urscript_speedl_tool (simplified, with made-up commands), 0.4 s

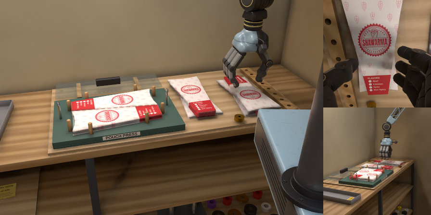R 293 499 1106, -1 100 0, -99 -1 -14, 71, tips 0 -48 176, 30 46 178, 0 46 178, -30 46 178. Camera 582, -1 49 87, 100 1 0

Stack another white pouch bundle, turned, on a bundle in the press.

speedl(in_tool([-0.003, -0.002, 0.073, 0.00, 0.00, 0.00]), a=5)
rq_move(137)
set_thumb([0.000, 0.000, 0.000])
set_index([0.000, 0.000, 0.000])
set_middle([0.000, 0.000, 0.000])
set_ring([0.000, 0.000, 0.000])
